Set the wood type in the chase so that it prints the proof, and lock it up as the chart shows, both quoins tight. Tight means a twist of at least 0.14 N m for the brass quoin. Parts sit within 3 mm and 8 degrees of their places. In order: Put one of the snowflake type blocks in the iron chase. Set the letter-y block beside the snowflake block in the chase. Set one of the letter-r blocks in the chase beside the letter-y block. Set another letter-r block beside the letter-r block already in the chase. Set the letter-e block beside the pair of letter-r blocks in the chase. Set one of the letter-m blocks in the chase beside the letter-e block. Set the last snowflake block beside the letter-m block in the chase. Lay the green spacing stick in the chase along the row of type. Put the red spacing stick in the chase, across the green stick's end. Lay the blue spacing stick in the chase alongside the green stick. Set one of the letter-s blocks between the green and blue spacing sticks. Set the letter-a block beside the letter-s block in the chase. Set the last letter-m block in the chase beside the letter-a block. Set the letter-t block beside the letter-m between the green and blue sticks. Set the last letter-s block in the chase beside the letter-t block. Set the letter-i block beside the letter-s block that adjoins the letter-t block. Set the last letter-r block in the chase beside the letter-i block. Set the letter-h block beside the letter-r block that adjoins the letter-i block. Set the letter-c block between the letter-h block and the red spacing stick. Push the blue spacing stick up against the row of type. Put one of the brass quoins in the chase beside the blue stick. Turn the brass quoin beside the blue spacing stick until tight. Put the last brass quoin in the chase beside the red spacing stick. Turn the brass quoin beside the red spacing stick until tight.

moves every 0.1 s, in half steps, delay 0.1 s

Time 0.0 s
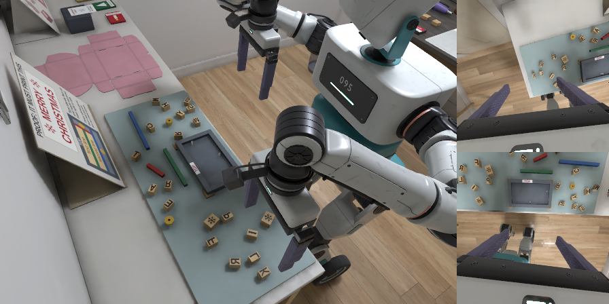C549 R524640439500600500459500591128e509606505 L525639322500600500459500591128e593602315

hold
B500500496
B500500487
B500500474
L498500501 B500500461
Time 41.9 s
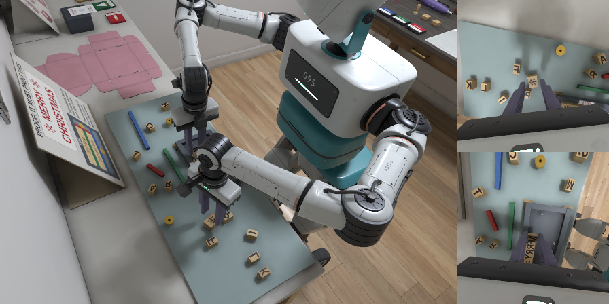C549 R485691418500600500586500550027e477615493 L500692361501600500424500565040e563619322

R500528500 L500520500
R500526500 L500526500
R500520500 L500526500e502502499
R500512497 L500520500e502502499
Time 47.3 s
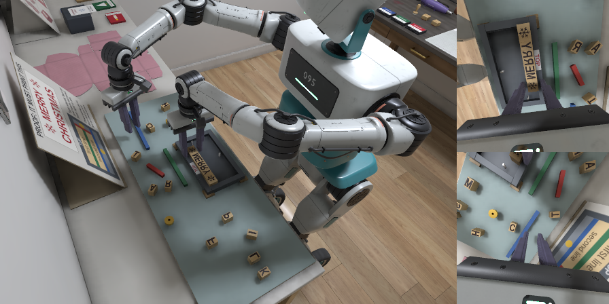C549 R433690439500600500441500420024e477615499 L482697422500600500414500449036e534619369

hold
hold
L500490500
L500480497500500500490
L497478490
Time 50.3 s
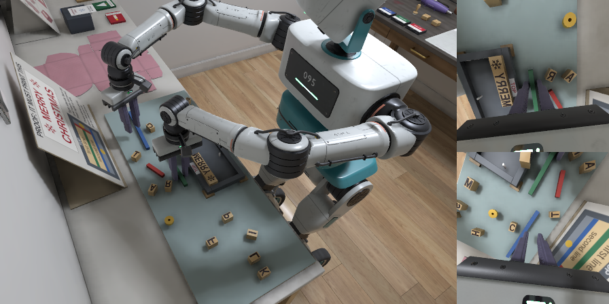C549 R433690439500600500441500420024e477615499 L474702401500600500414500449023e536623360

hold
hold
L500488500500500500497
R502500499 L500472500
R509502485 L506456501
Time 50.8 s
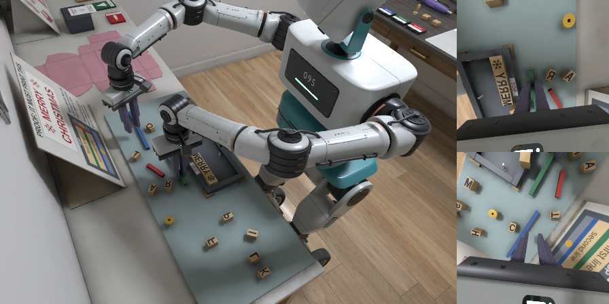C549 R433690439500600500441500420024e477615499 L474701401500600500414500449011e536622359

R519502467 L514450502
R538504436 L541464506
R553508409 L570482511
R558508397 L595494513
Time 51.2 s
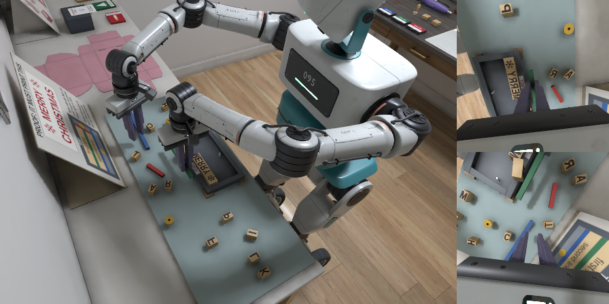C549 R439691428500600500441500419024e477615494 L481692402500600500414499449011e538617356

R558508403 L607498515e530474451
R543506429 L588502514e522480467
R526504456 L559506509e514494479
R509502480 L528508506e505500491
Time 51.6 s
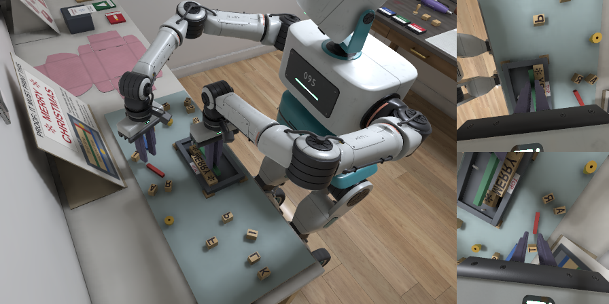C549 R450692410500600501441500420024e478616480 L500691405499600500414499449011e544612346

L510510503
R500500500
hold
hold
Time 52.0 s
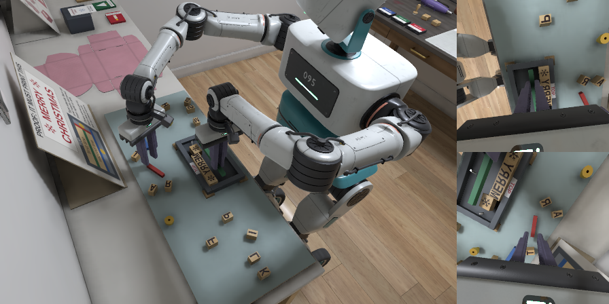C549 R451692408500600500441500420024e478616478 L502693405500600500414500449011e545612344

hold
R498510501 L500508500
R499522498 L499516498
R499528498 L497524500
R500526500 L498526501
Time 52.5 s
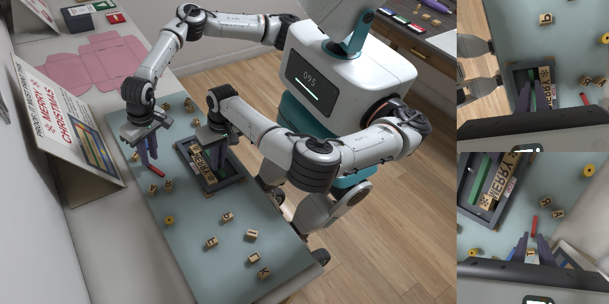C549 R451695408500600500441500420024e478617477 L502694405500600500414500449011e544613344

R500524500 L501522502
R500522500 L502516499
R500518500 L500510497
R500512500 L500504497
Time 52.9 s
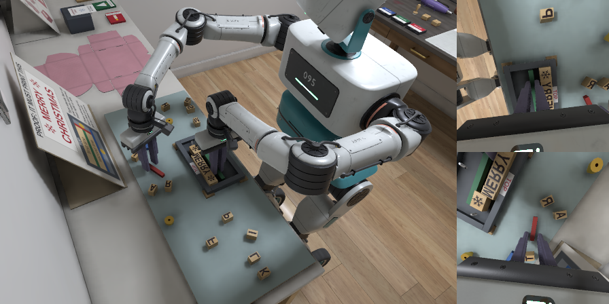C549 R451700408500600500441500420024e478620477 L502699405500600500414500449011e544615345

R500506500 L502500499
hold
hold
R500500500500500500485 L500500500500500500506
hold
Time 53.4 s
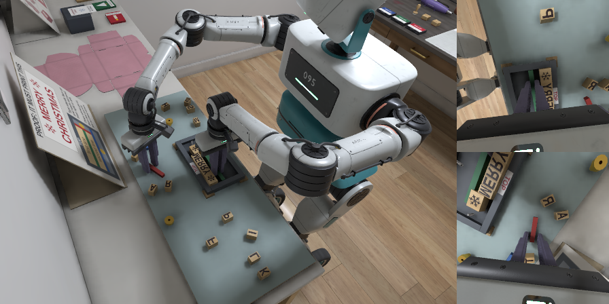C549 R451702408500600500441500420024e478621477 L503700405500600500414500449011e544616344

hold
hold
L500498500
L500488500
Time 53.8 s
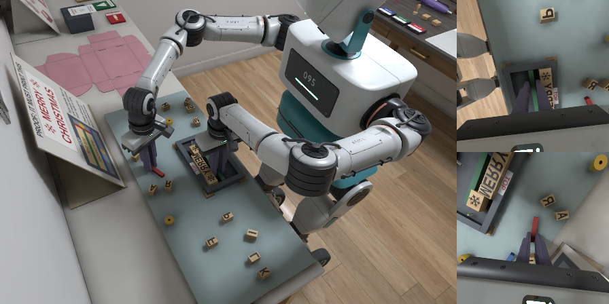C549 R451702408500600500441500420011e478621477 L503700405500600500414500449017e544616344

R500500500500500500497 L501480504
L503484520
L507492541
L507500551
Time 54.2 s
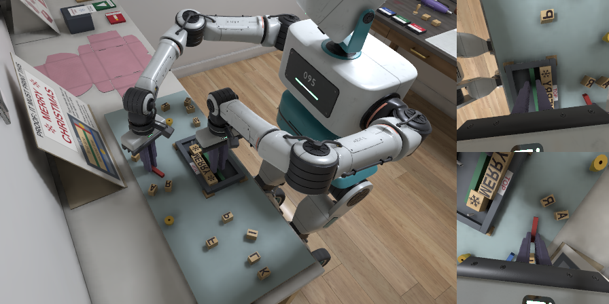C549 R451702408500600500441500420011e478621477 L503697407500600500414500449017e544614345

L506506549
L504512530
L500516510
L493514495
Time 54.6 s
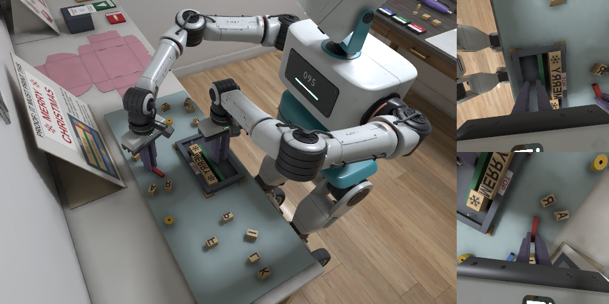C549 R451702408500600500441500420011e478621477 L504698416500600500414500449017e540615352

L486506488
L483502488
L485500491
L491500495
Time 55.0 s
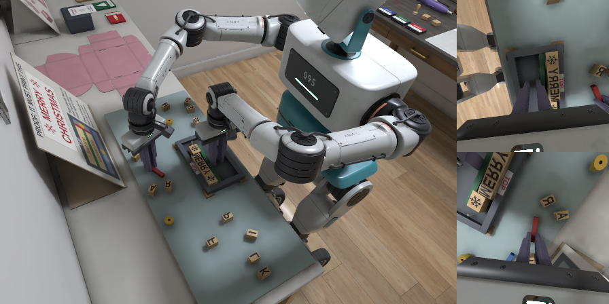C549 R451702408500600500441500420011e478621477 L502700415500600500414500449017e540616352

L495500497
L500500500
L505500503
hold
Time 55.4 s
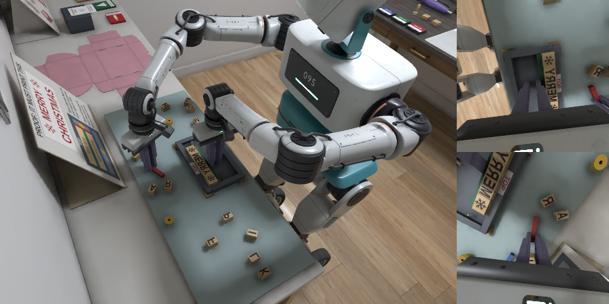C549 R451702408500600500441500420011e478621477 L500700414500600500414500449017e540616352

hold
hold
R500486500e502486499 L500488500
R500472500 L502476499500500500523
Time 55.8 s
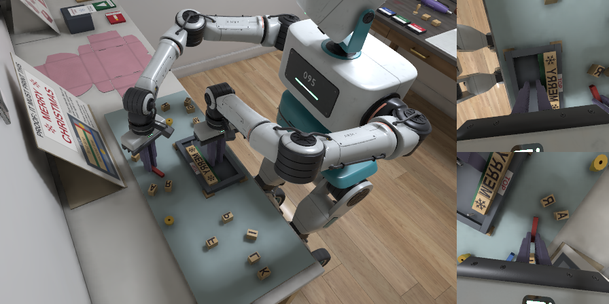C549 R451702408500600500441500420011e478621477 L501700414500600500414500449017e540616352

R503456500500496500500 L505468493500502500500
R504452502500490500500 L508466484500506500500
R508464507500470500500 L517476461500512500500
R516482510500446500500 L532490434502520499500
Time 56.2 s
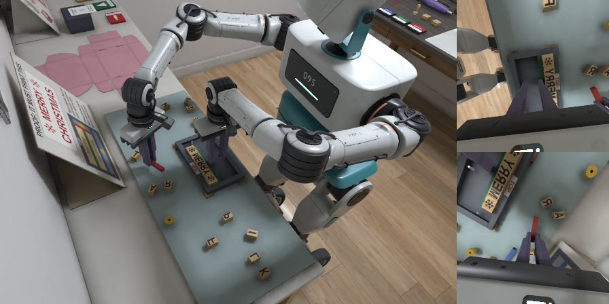C549 R451695408500600500443500418011e478616478 L502694413500600500413500450030e541613350

R522494515500422500500 L542496408502526499500e554492421
R529498520500406500500 L548496393499530498500
R530500522500400500500 L552496389499534498500
R530502522502398499500 L552498389499534498500
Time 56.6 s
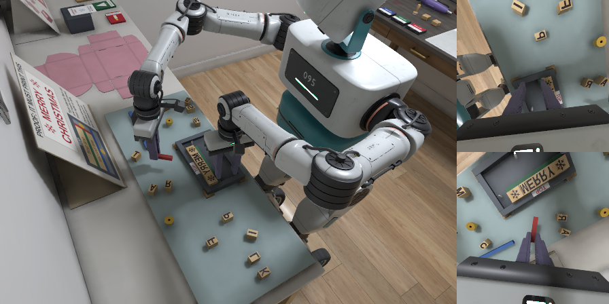C549 R456691412499600500496500400011e477615483 L510691394500600500405500468040e553611333

R530502522502396499500 L551498388499534498500
R532500521500396497500 L553498386499534498500
R530500522499396498500 L553496386499532498500e607506445
R530500522500396500500e501498527 L552496389499532498500e606506456
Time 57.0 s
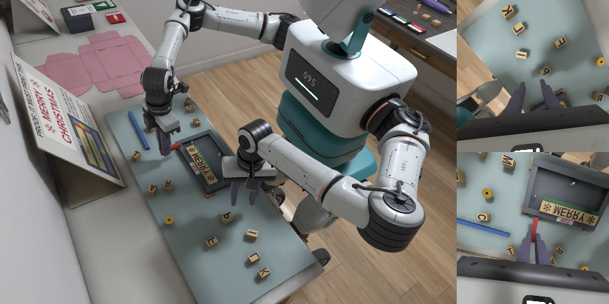C549 R461691416500600500560500420011e477616490 L520691372499600501400500491040e575614316

R532500521500398500500e500496523 L548496397499532498500e602512467
R531498519502398499500 L543498407499528498500e583516479
R530500522502396499500 L530498432499520498500e560512488
R530500522500396500500 L518498458497512500500e535502495
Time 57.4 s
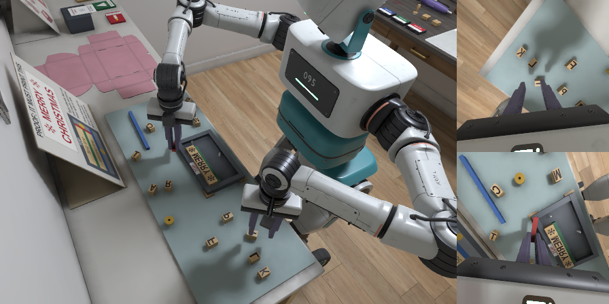C549 R469691421500600500600500497011e477616496 L533690347500600501402499517040e598616308

R529502523500396500500 L508500478
R530502522502396499500 L502500493
R530500522502398499500 L500500500499500498500
R530498522502398499500
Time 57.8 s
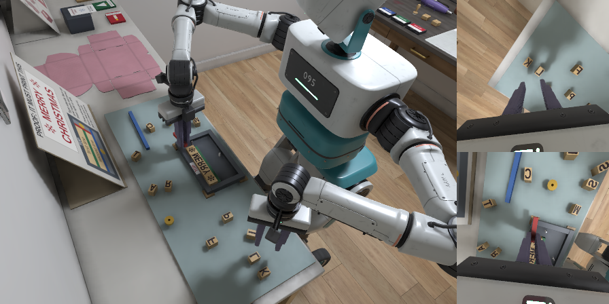C549 R475691426499600500579501562011e477617501 L535690341499600500403499523040e603617307

R530500522502396499500e503498520
R531500519502396499500
R528500519502402499500
R525502518500412500500
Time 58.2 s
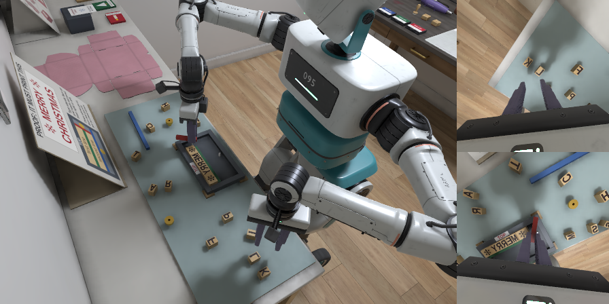C549 R482691430500600500511500599011e478618505 L535690341500600500403500523040e602617308

R520502515499434498500
R515504509502458499500
R507508505502480499500
R501510502
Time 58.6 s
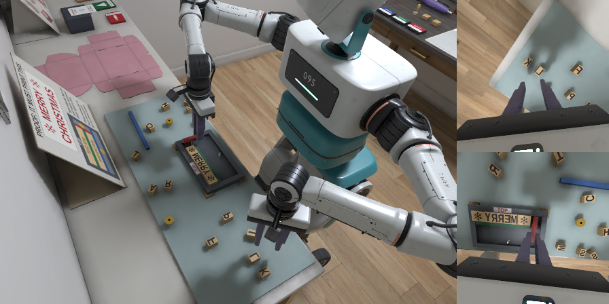C549 R487691434500600500452500588011e479619508 L535690341500600500403500523040e602617308

R500506500500500500500
R500502500
hold
R500500500500500500500
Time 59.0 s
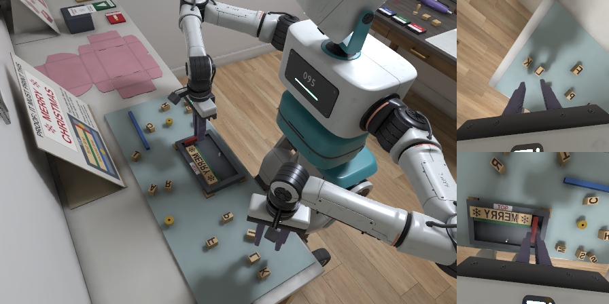C549 R487693434500600500449500586011e478620508 L535690341500600500403500523040e602617308

hold
R500508500
R500516500
R500522500
R500526500e499504496
